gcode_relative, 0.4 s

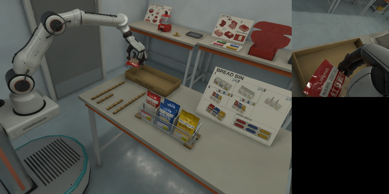R 742 -228 141, -11 9 -99, 53 -84 -14, 59, tips 21 25 177, 34 106 178, 9 105 178, -14 57 92, -30 56 83. Base. Camera -215 -1015 723, 67 46 -59, 61 -79 7

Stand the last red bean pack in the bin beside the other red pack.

G91 G1 X-44.3 Y25.1 Z3.5 A2.3 B-1.0 C15.8 S43.6
